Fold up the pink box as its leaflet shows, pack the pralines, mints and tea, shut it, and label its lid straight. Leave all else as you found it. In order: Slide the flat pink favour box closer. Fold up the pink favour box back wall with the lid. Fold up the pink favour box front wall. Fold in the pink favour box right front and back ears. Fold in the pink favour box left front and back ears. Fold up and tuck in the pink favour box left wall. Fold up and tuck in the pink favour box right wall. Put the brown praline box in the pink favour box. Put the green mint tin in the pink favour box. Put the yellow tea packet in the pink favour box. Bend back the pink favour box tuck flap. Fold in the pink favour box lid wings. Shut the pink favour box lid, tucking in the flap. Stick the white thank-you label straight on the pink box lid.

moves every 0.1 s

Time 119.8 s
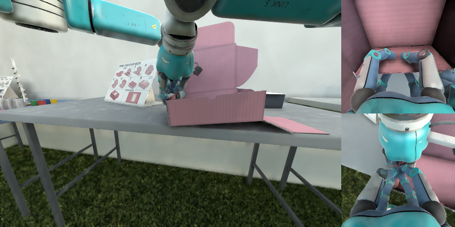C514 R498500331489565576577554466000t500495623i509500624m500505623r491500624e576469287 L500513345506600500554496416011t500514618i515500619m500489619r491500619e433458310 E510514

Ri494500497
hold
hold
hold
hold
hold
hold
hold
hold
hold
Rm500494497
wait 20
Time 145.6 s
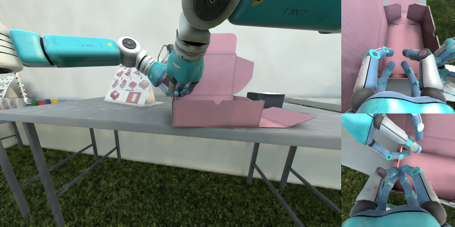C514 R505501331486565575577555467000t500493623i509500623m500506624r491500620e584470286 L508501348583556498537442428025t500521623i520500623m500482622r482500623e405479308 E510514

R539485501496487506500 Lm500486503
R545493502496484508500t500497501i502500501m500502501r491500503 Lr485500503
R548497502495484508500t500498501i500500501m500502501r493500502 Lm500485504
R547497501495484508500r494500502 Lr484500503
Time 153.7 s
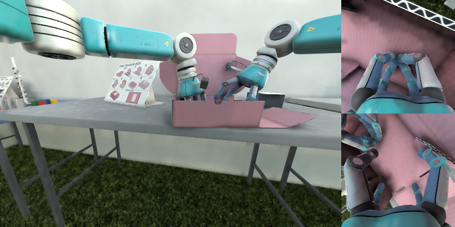C514 R549514341450586509587550500098t500444623i555500624m500556623r445500623e610477274 L521523340527596500455512411001t500507618i506500620m500493620r495500619e440471311 E510514

R510499500t500508500i494500500m500493500r507500500
R531499500497500500500t500513500i489500500m500489500r511500500
R547499500495500500500t500511500i488500500m500489500r511500500
R552498500495499501500t500507500i489500500m500489500r511500500
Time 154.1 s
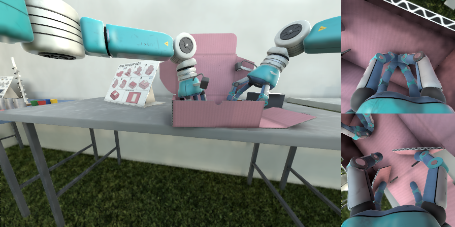C514 R561514341450587506587550499079t500455623i547500624m500547623r454500623e613477271 L521523340527596500455512411001t500507618i506500620m500493620r495500619e440472311 E510514

R547497499499497502500i489500500m500489500r511500500
R537495499506494504500t500503500i495500500m500495500r505500500
R527495499512492506500t500504500i495500500m500495500r505500500
R521495499514491507500t500505500m500497500
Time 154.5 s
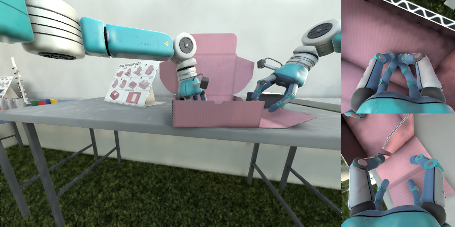C514 R577512340445583508583554509067t500459623i538500624m500539623r462500624e620477266 L521523340527596500455512411001t500507618i506500620m500493620r495500619e440471311 E510514

R519495498514491507500t500505500
R518495499514491507500i495500499m500495499r505500499
R517495499514491507500t500508498i488500497m500487497r512500497
R517495499514490507500t500501500i500500499m500499500r500500499
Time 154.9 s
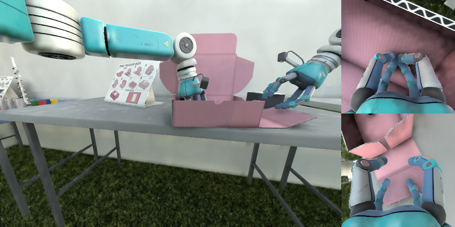C514 R585510340435574517575558532055t500465623i533500623m500533623r468500623e625481260 L521523340527596500455512411001t500507618i506500620m500493620r495500619e440472311 E510514

R518495499514491507500i503500500r497500500
R520496499514492508500i506500501m500506501r494500501
R523500498512494509500
R529507497510497512500
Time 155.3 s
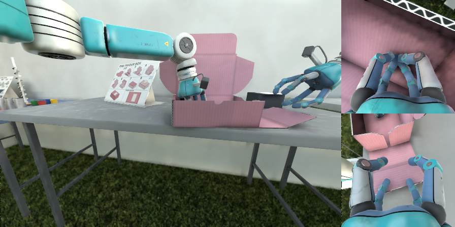C514 R593508339425562523563557552057t500464623i535500623m500535623r465500623e628485256 L521523340527596500455512411001t500507618i506500620m500493620r495500619e440472311 E510514

R527516498507500512500
R515524499503501508500
R503523500501500504500
R499513501
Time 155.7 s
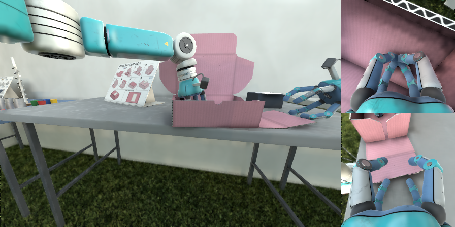C514 R600516338418550527556561556058t500464623i535500623m500536623r465500623e628492254 L521523340527596500455512411001t500507618i506500620m500493620r495500619e440472311 E510514

Rr499500501
hold
hold
R507501499499499498500
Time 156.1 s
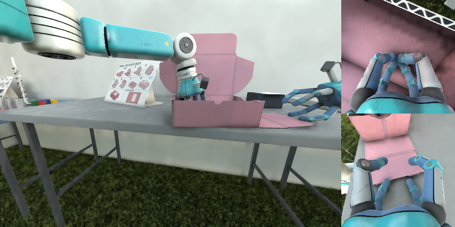C514 R600517338418550527556561556058t500464623i535500623m500536623r465500623e628493254 L521523340527596500455512411001t500507618i506500620m500493620r495500619e440472311 E510514

R512502498499499497500r498500500
R510501499
Rr499500500
hold
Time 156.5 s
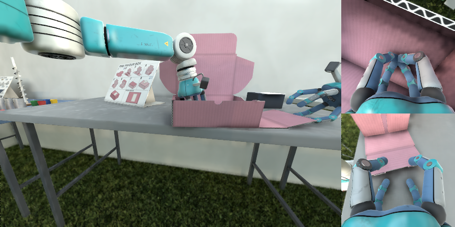C514 R604518338419553526557560556058t500464623i535500623m500536623r464500623e628491255 L521523340527596500455512411001t500507618i506500620m500493620r495500619e440471311 E510514

Rr501500500
hold
hold
R500500500
R500501500
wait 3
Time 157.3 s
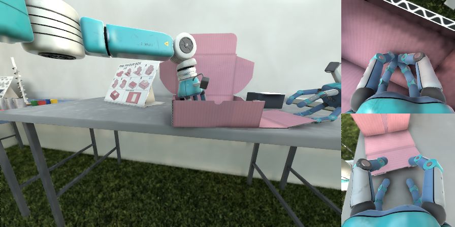C514 R604518337419553526557560556058t500464623i535500623m500536623r464500623e628492254 L521523340527596500455512411001t500507618i506500620m500493620r495500619e440471311 E510514

R489501501500498500500t500502500i497500500m500497500r504500500
R479502502500496500500t500507498i491500498m500490498r510500498
R475501503500494501500t500503499i497500499m500496499r504500499
R478497504500492502500t500499500i501500500m500501500r499500500
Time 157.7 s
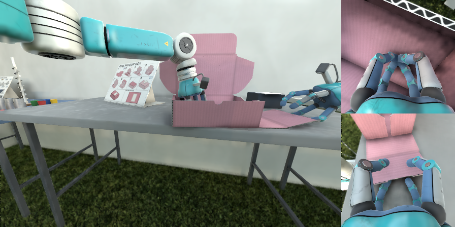C514 R596519338417552521554560559047t500469622i530500622m500530622r470500622e626493256 L521523340527596500455512411001t500507618i506500620m500493620r495500619e440472311 E510514

R484489504501490505500t500497501i504500501m500504501
R490480504501488509500
R492473503501490510500i501500501r498500501
R492471502501492510500
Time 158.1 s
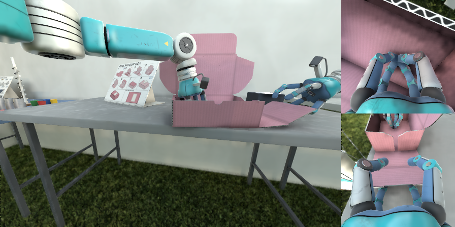C514 R590511339410543509537564567054t500466623i534500623m500533623r466500623e619490265 L521523340527596500455512411001t500507618i506500620m500493620r495500619e440471311 E510514

R496481501
R498493501500499502500
Rr501500499
hold
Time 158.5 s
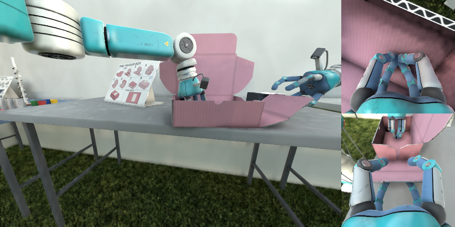C514 R589506339408538506531566569054t500466623i534500623m500534623r466500624e616488267 L521523340527596500455512411001t500507618i506500620m500493620r495500619e440471311 E510514

R499498501500500501500t500503500i497500500m500497500r504500499
R491486502500499506500t500506499i491500498m500492498r509500498
R481473503500498511500t500514496i480500493m500480493r521500493
R472469503501498512500t500513495i480500492m500479492r521500492
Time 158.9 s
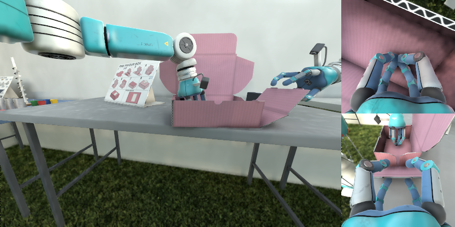C514 R585500340405530505525568569041t500472622i525500621m500526621r474500621e616488268 L521523340527596500455512411001t500507618i506500620m500493620r495500619e440471311 E510514

R468473502501499511500t500497501i505500502m500505502r495500502
R466479502500500510500m500514505
R465485502500500509500m500519506
R466492502500500507500m500514504
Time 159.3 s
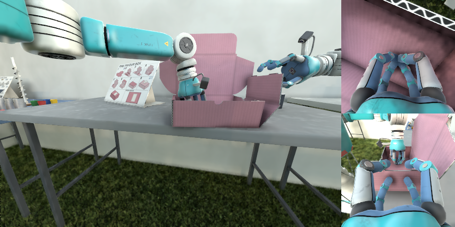C514 R571490340401516504514570570045t500470623i528500623m500529623r472500623e615492267 L521523340527596500455512411001t500507618i506500620m500493620r495500619e440472311 E510514

R469497502500500505500m500510502
R472503502500500503500r499500500
R476507502m500504500
R485506501m500502500
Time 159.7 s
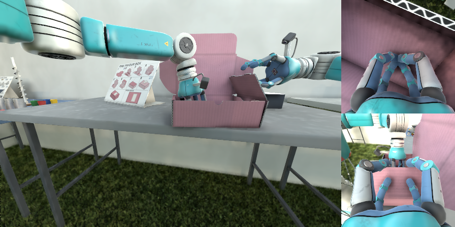C514 R558491341401511504510570570054t500469623i530500623m500536624r469500623e613497268 L521523340527596500455512411001t500507618i506500620m500493620r495500619e440472311 E510514

Rm500500501
Rm500499500
Rm500498500
R501501501t500504500i496500500m500494499r504500500
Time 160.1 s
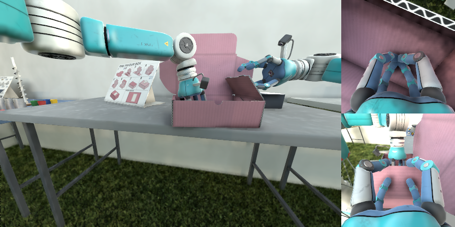C514 R557491341401511504510570570053t500469623i530500623m500535624r469500623e612497268 L521523340527596500455512411001t500507618i506500620m500493620r495500619e440471311 E510514

R505506502500500499500t500511500i488500500m500486499r512500500
R510513503500500498500t500511500i488500500m500486499r512500500
R513517502500500498500t500505500i494500500m500487499r507500500
R512519501500499497500t500504500i495500500m500494500r505500500
